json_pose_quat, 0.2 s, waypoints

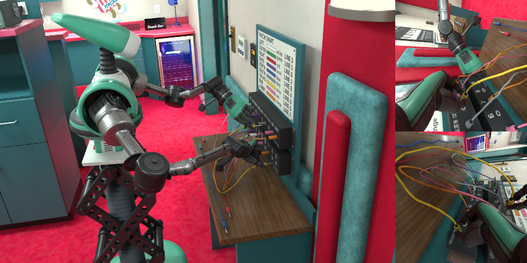R 562 -183 935, 71 0 -70, 1 100 0, 2, tips 15 34 125, 16 58 126, 7 44 64, -10 42 57, -21 41 52. L 542 -91 1063, 68 0 -73, 0 100 0, 1, tips 15 -36 125, 15 -59 127, 6 -45 63, -10 -43 56, -22 -42 51. Base. Camera 216 -1347 1638, 8 91 -41, 99 -13 -8
{"right": {"position": [0.562, -0.183, 0.935], "rotation": [0.387, 0.002, 0.922, -0.002], "gripper": 0.002, "thumb": [0.015, 0.034, 0.125], "index": [0.016, 0.058, 0.126], "middle": [0.007, 0.044, 0.064], "ring": [-0.010, 0.042, 0.057], "little": [-0.021, 0.041, 0.052]}, "left": {"position": [0.542, -0.091, 1.063], "rotation": [0.366, 0.000, 0.931, 0.000], "gripper": 0.001, "thumb": [0.015, -0.036, 0.125], "index": [0.015, -0.059, 0.127], "middle": [0.006, -0.045, 0.063], "ring": [-0.010, -0.043, 0.056], "little": [-0.022, -0.042, 0.051]}, "base": [0.000, 0.000, 0.000]}

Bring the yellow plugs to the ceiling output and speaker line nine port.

{"right": {"position": [0.561, -0.183, 0.934], "rotation": [0.388, -0.001, 0.922, -0.001], "gripper": 0.000, "thumb": [0.015, 0.041, 0.122], "index": [0.017, 0.050, 0.123], "middle": [0.007, 0.044, 0.065], "ring": [-0.010, 0.043, 0.057]}, "left": {"position": [0.554, -0.091, 1.053], "rotation": [0.368, -0.002, 0.930, -0.002], "gripper": 0.000, "thumb": [0.016, -0.052, 0.120], "index": [0.018, -0.043, 0.121]}}
